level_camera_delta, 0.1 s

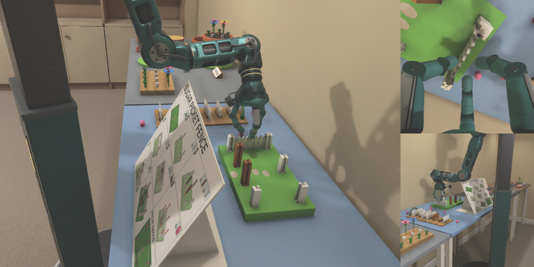R 175 467 820, 6 100 -3, -17 4 98, 30, tips 0 -26 152, 20 11 152, -19 11 151. Base. Camera 559, 3 51 86, 100 -5 0

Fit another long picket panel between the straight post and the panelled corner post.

R487490527501493501503t500500501i502501500m498501500 B500500500
